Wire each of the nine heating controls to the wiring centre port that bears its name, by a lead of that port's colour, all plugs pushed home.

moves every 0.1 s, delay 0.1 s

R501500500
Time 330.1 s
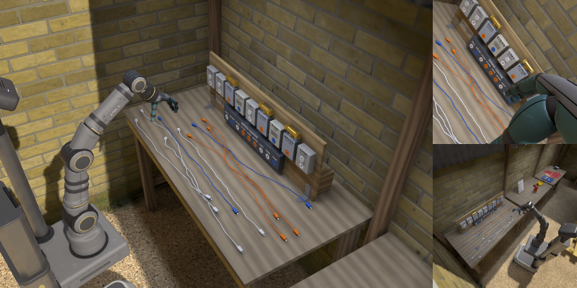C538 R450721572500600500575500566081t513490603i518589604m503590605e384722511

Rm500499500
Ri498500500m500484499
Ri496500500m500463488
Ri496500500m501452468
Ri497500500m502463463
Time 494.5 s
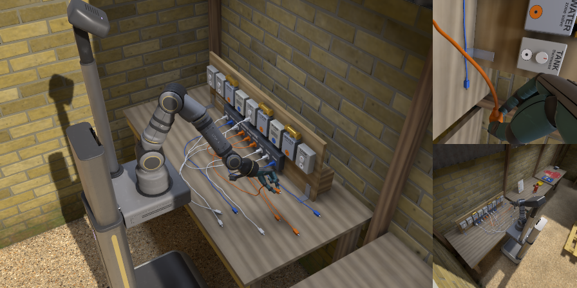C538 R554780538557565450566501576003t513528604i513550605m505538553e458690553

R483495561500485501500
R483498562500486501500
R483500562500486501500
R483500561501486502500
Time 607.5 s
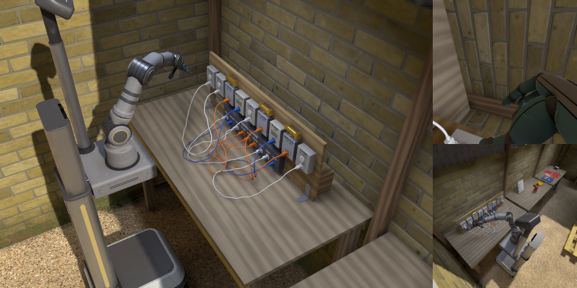C538 R461756719560572535450500586034t513507604i513571606m506536562e426697609

hold
hold
hold
hold
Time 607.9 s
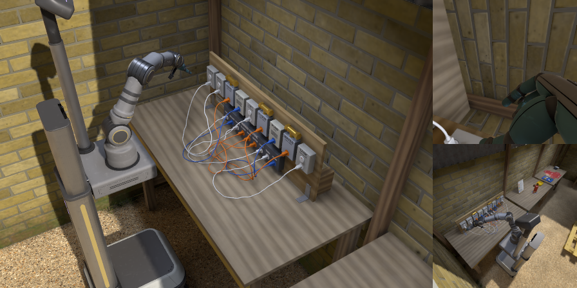C538 R461756719560572535450500586034t513507604i513571606m506536562e426697609

done
